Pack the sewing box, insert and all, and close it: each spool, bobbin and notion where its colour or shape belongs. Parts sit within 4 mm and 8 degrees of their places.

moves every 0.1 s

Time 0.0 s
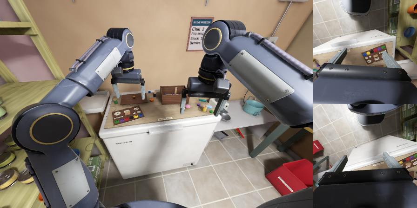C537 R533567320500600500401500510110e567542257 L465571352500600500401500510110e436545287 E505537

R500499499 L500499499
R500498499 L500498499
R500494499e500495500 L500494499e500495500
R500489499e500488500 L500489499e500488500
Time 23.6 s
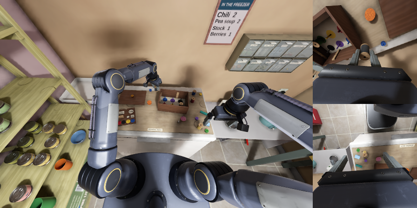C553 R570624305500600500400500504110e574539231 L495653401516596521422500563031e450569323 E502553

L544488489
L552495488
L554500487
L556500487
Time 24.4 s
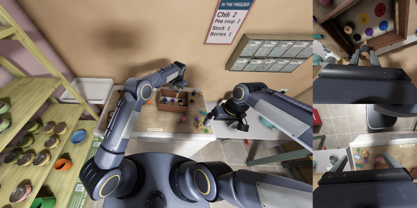C553 R570624305500600500400500504110e574539231 L538649391516597521422500563031e478578321 E502553

L528503493
L518502495
L508500497
hold
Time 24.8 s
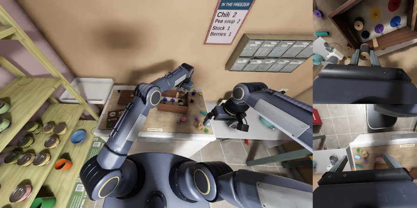C553 R570624305500600500400500504110e574539231 L548651389516597521422500563031e485583320 E502553

hold
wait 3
L498499500
hold
L498499499
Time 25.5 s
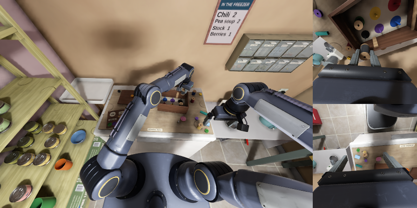C553 R570624305500600500400500504110e574539231 L547651389516596521422500563031e485584320 E502553

hold
hold
L499507499
L498517499
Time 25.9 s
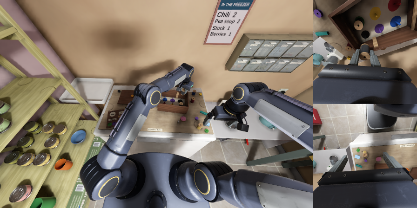C553 R570624305500600500400500504110e574539232 L547651389516596521422500563031e485584320 E502553

L498526499
L499530499
L499525499
L499517499
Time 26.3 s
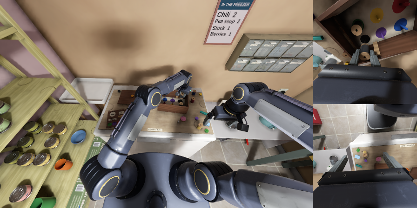C553 R570624305500600500400500504110e574539231 L547663389516596521422500563031e485588321 E502553

L499512499
L499514499
L499519499
L499523499
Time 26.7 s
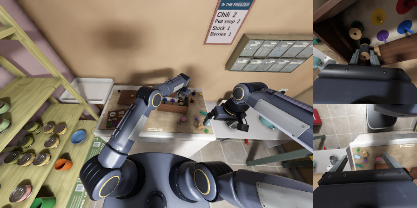C553 R570624305500600500400500504110e574539231 L547670389516596521422500563031e486591322 E502553

L499519499
L499512499
L499504499
L499500499
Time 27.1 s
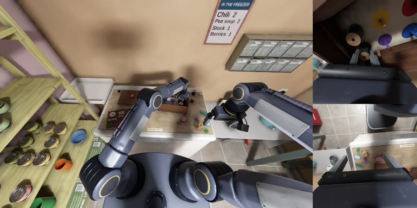C553 R570624305500600500400500504110e574539231 L547676389516596521422500563031e487594323 E502553

hold
hold
R499506503500500500460 L499499499500500500510
R500515508500500500460 L499498499500500500507
R501529515500499500460 L499491499
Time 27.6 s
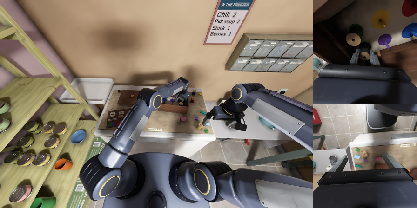C553 R570626306500600500400500504110e574538235 L547676389516596521422500563031e487594323 E502553

R502539521500498500500 L499482499
R503547524501498500500 L499466499
R503550525501498499460 L497455498
R503550524501497499460 L488452493500499500500
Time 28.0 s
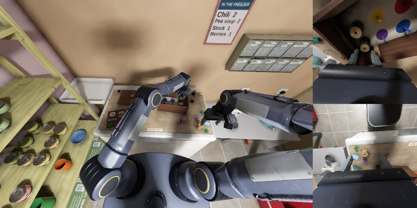C553 R571645316500600499400500502068e573537256 L547664389516596521422500563038e485587321 E502553

R503549523501498500474 L477460485499497501500
R502546521501498500500 L465470477498495501500
R501539518 L457479472498494502500
R501528513 L452483470497493502500e464458484
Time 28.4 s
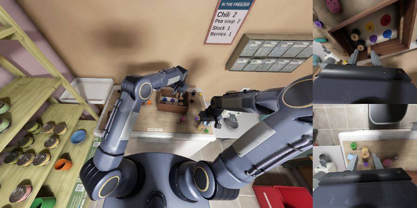C553 R573664325500600499400500499042e573542279 L534651381514597520419500558038e475568316 E502553

R501516508501499500500 L452484469497493502500e464463483
R500507503 L452484469497493502500
L452484469497493502500
R499499500 L452484470497493501500
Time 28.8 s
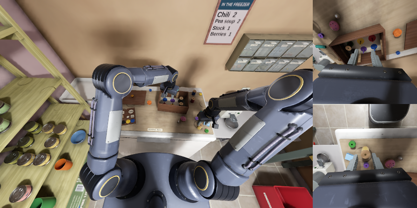C553 R573669328500600500400500498042e574545284 L515644369510598518413500550038e460553307 E502553

L452484470497493501500
L452484470497493502500
L453484470497493502500
L451485469496493502500
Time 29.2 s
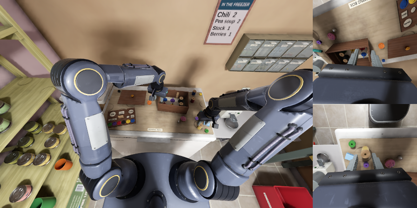C553 R573669328500600500400500498042e574545284 L496637357506599515409500541038e446543296 E502553

L453486470496493501500
L452488469497493501500
L452490469497493501500
L452491469497493501500
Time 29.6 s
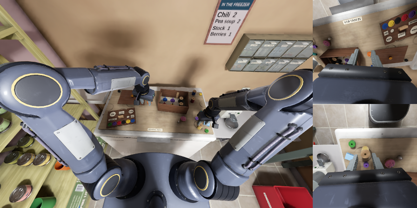C553 R573669328500600500400500498042e574545284 L476633345504599512405500531038e433537282 E502553

L453492470497493501500
L452492469496493501500
L452492469496493501500
L451491468496492501500
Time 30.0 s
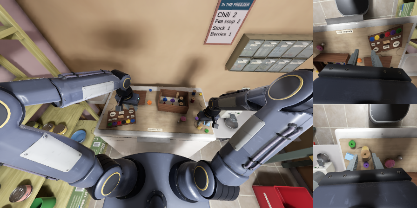C553 R573669328500600500400500498042e574545284 L457629333502600507402501522038e422536267 E502553

L452491468497493501500
L452492469497493501500
L453492470497493501500
L458493472497493501500
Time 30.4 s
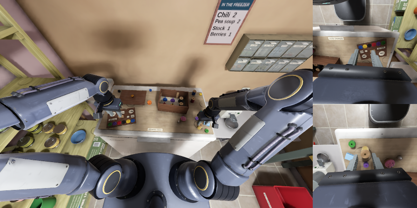C553 R573669328500600500400500498042e574545285 L439627322501600504401501513038e414537250 E502553

L463493475497494501500
L473495482498496501500
L483497489
L493498495499499500500
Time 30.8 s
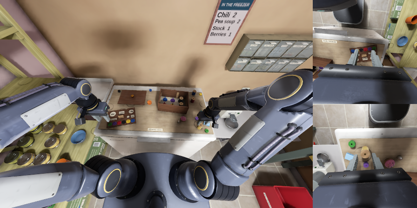C553 R573669328500600500400500498042e574545285 L425624313500600501400500505038e411539240 E502553

hold
L499499499
hold
R500500499
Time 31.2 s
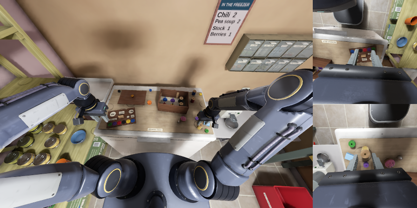C553 R573669328500600500400500498042e574545285 L425624313501600500400501505038e411539240 E502553

R499506498
R499513498
R499517498
R500517499
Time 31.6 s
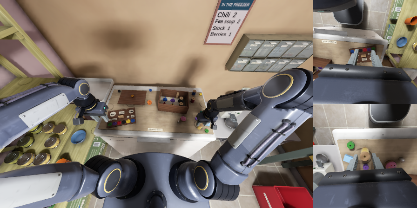C553 R573674328500600500400500498042e574547289 L425624313501600500400501505038e411539240 E502553

R500513499
R501509499
hold
R500501499
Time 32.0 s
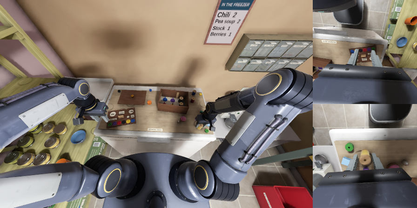C553 R573678328500600500400500498042e574549292 L425624313501600500400501505038e411539240 E502553

hold
R500499499500500500484
R500499499
hold
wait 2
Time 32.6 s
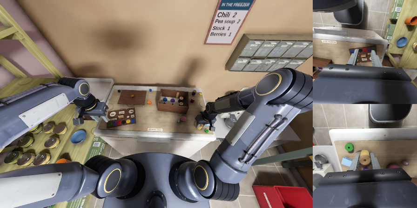C553 R573678328500600500400500498031e574549292 L425624313501600500400501505038e411539240 E502553

hold
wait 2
R499495500
R497487502
R491477509
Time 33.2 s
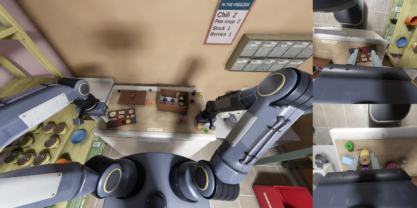C553 R573676328500600500400500498031e574548291 L425624313501600500400501505038e411539240 E502553

R482469519
R474465528 L500500499
R470463532 L500500499
R469464533
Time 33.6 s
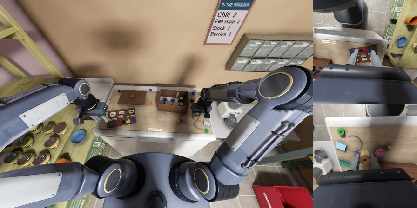C553 R562660341500600500400500498031e569545287 L425624313501600500400501505038e412539240 E502553

R467467534
R465473537
R463482539
R461490541
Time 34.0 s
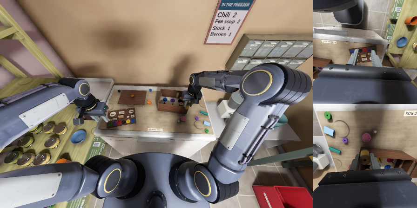C553 R547650357500600500400500498031e562546293 L425624313501600500400501505038e411539240 E502553

R461497541
R463500539
R467502536
R473502529
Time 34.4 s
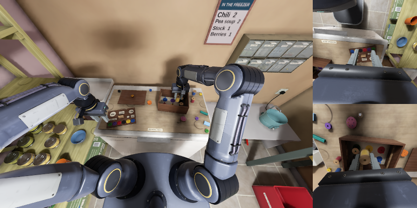C553 R533651373500600500400500498031e553554305 L425624313501600500400501505038e412539239 E502553

R481502520
R491501510500501500500
R497500503
hold
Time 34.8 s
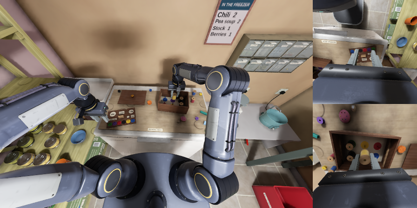C553 R529651377500600499400500499031e549558310 L425624312501600500400501505038e412539239 E502553

hold
hold
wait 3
R502508498
R502517498
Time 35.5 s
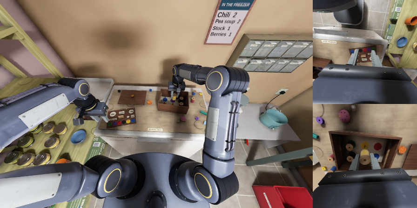C553 R529653377500600499400500499031e549558310 L425624313501600500400501505038e412539240 E502553

R502527499
R501530500
R500525499
R500518498
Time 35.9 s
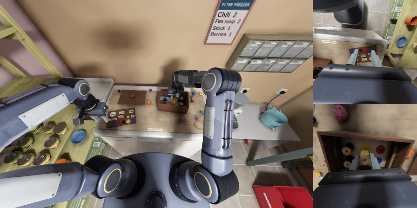C553 R529664377500600499400500499031e548562314 L425624313501600500400501505038e412539239 E502553

R500513499501500500500
R501514499
R501518499
R501523499
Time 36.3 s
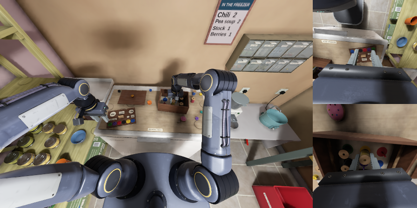C553 R529671377500600500400500499031e548565316 L425624313501600500400501505038e412539239 E502553

R501520499
R501513499
R500505499
hold
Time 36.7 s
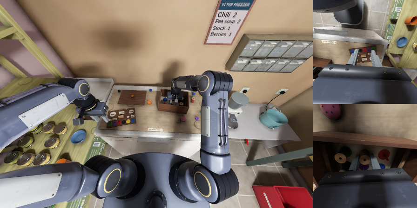C553 R529676377500600500400500499031e547568319 L425624313501600500400501505038e412539239 E502553

hold
R500500499500500500510
R500500499500500500507
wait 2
R501498499
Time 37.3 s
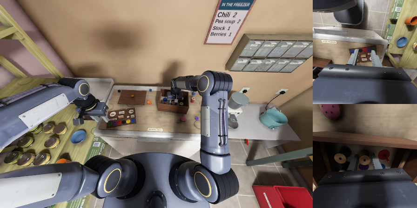C553 R529676377500600500400500499038e547568319 L425624313501600500400501505038e412539239 E502553

R501491499
R501483499
R500468500
R503456500
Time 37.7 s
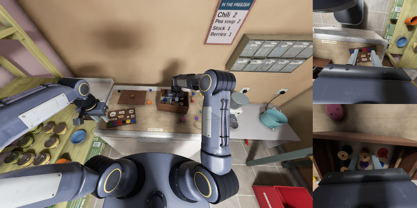C553 R529672377500600500400500499038e548565316 L425624313501600500400501505038e412539239 E502553

R514452503
R526459506500500500504
R532469508
R532477508500499500500
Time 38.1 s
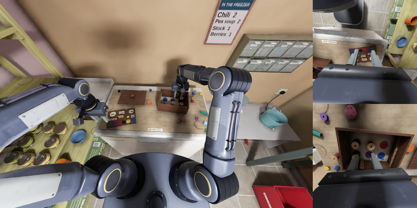C553 R536654379500600500400500499038e553559311 L425624313501600500400501505038e412539240 E502553

R531486507
R532493508
R539498510
R547500512
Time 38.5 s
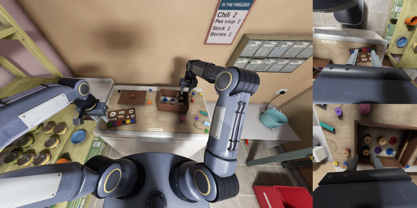C553 R552649383500600500400500498042e559560311 L425624313501600500400501505038e412539240 E502553

R549500513
R548500512
R538501509500499500500
R526504506
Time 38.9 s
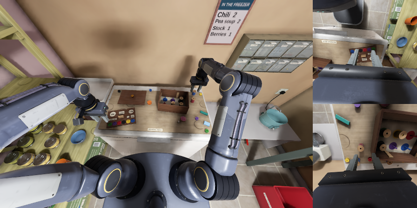C553 R570650388500600500400500498042e566566314 L425624313501600500400501505038e411539239 E502553

R514516503
R507529501
R502537500
R500537499
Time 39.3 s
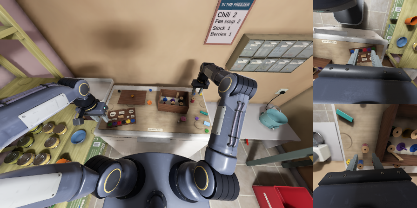C553 R574660389500600500400500497042e568572317 L425624313501600500400501505038e411539239 E502553

R500529499
R500518499
R499507499
hold
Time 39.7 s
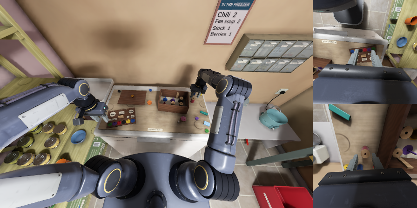C553 R574669389500600500400500497042e568575319 L425624312501600500400501505038e411539239 E502553

R500499499
hold
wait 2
R499499499
R499498500
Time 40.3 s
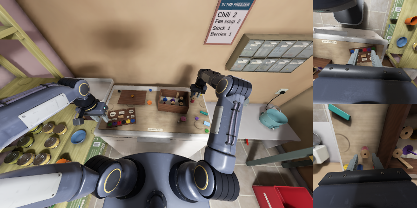C553 R574669389500600500400500497042e568575319 L425624313501600500400501505038e411539239 E502553

hold
hold
hold
R500507498
R499514497
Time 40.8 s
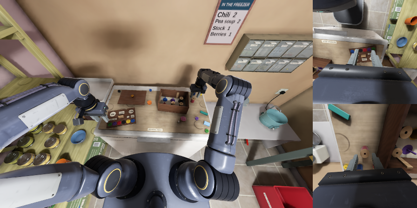C553 R574669390500600500400500497042e568576319 L425624313501600500400501505038e411539239 E502553

R500519497
R500517499
R500514499
R500508499
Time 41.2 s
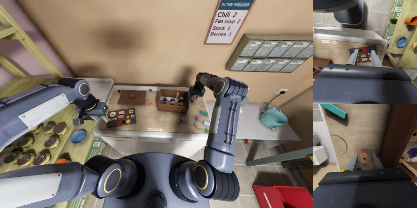C553 R574677389500600500400500497042e568579321 L425624312501600500400501505038e411539239 E502553

R500504499
hold
hold
R500499499500500500485
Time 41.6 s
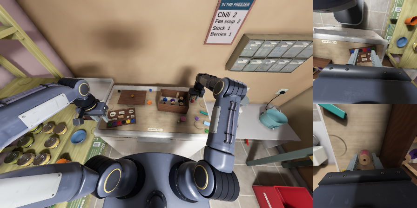C553 R574678389500600500400500497042e568580321 L425624312501600500400501505038e411539239 E502553

hold
hold
hold
R500497499
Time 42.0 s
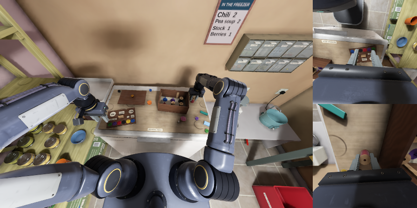C553 R574678389500600500400500497030e568580322 L425624312501600500400501505038e411539239 E502553

R500491499
R500481499
R497466499
R493454498
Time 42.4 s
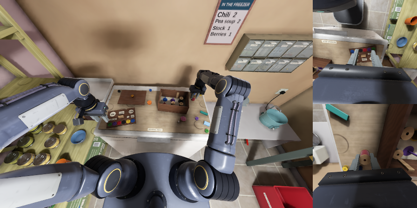C553 R573668389500600500400500497030e568576320 L425624312501600500400501505038e411539239 E502553

R488448497500499500500
R482452496
R471465494500498500500
R459479492500497500500
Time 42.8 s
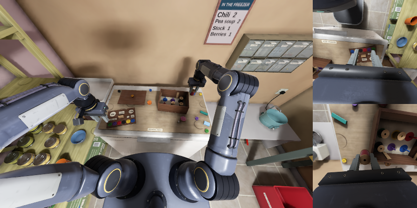C553 R563651388500600500400500495030e564566314 L425624313501600500400501505038e411539239 E502553

R450491491500496500500
R446498491500496500500
R444501490500496500500
R445501490500496500500
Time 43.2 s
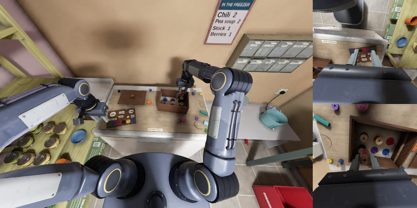C553 R541650384500600500401500489030e555562313 L425624313501600500400501505038e411539239 E502553

R443501490500495500500
R446501490500496500500
R448501490500496501500
R457500492500497501500
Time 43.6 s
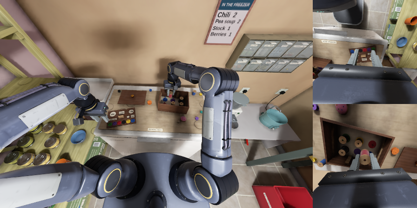C553 R522651381500600500401500484030e545561313 L425624313501600500400501505038e412539239 E502553

R468500494500497501500
R481500496
R492500498
R498499498500500500500
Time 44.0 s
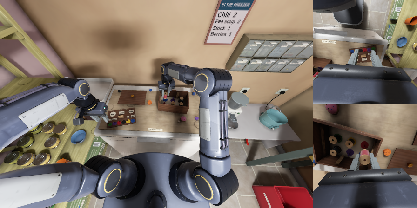C553 R512651380500600500402500481030e540561313 L425624313501600500400501505038e412539239 E502553

R501499499
hold
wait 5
R502508499
R502517499
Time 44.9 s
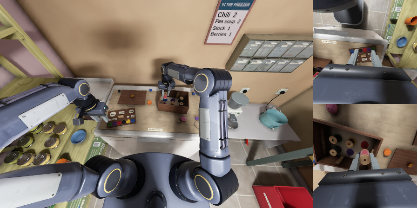C553 R512652380500600500402500481030e540562314 L425624313501600500400501505038e412539240 E502553

R502527499
R501530499
R501526498
R501518499
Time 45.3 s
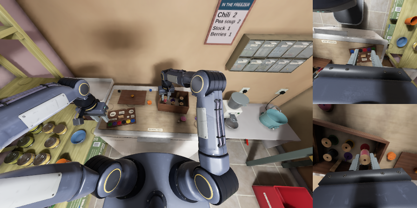C553 R512664380500600500402500481030e539566317 L425624313501600500400501505038e412539239 E502553

R500513499
R500514499
R501519499
R501523499
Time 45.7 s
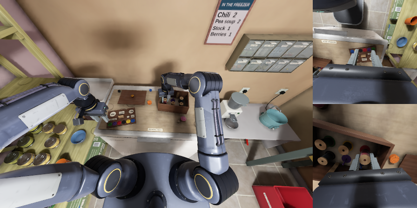C553 R512671380500600500402500482030e539569319 L425624313501600500400501505038e412539239 E502553

R501519499
R500512499
R500505499
hold
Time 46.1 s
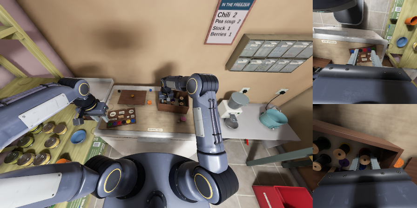C553 R512676380500600500402500481030e538572321 L425624313501600500400501505038e412539239 E502553

hold
R501500499500500500508
hold
hold
hold
